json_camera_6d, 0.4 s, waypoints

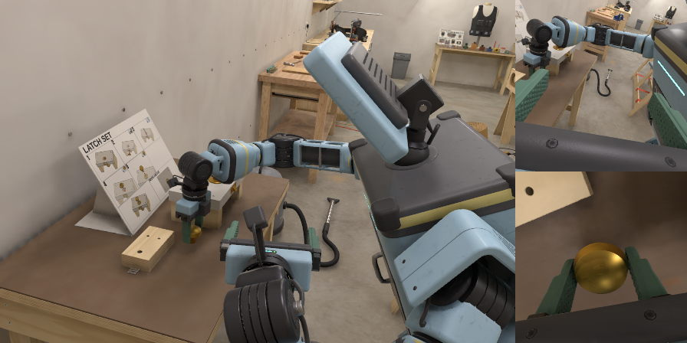R -185 177 1193, -10 91 41, 40 -34 85, 52. L 24 97 659, 9 -30 95, 99 8 -7, 110. Camera 724, 7 -91 -41
{"right": {"position": [-0.185, 0.177, 1.193], "rotation": [-0.913, -0.248, 0.325, 0.396, -0.342, 0.852], "gripper": 0.052}, "left": {"position": [0.024, 0.097, 0.659], "rotation": [0.052, -0.951, -0.303, 0.995, 0.077, -0.069], "gripper": 0.110}}

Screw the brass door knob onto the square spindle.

{"right": {"position": [-0.192, 0.063, 1.204], "rotation": [-0.785, -0.567, 0.250, 0.433, -0.214, 0.876], "gripper": 0.044}, "left": {"position": [0.024, 0.097, 0.659], "rotation": [0.051, -0.952, -0.303, 0.995, 0.074, -0.067], "gripper": 0.110}}
